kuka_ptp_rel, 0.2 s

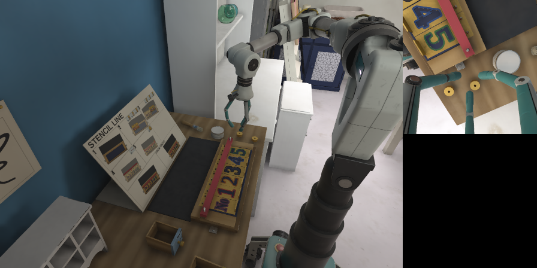R joints 80 68 -96 120 -103 76 -76, 384 -250 83, 3 2 -100, 63 -78 1, 38, tips 0 -25 199, 22 13 199, -22 13 199. Torso joints 412. Base. Camera 176 634 716, 32 -73 -60, -92 -39 -2

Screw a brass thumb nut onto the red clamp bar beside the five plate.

PTP_REL {A1 -0.94, A2 1.23, A3 -0.50, A4 -2.22, A5 0.35, A6 -0.75, A7 -12.55}
GRIP(38.5)
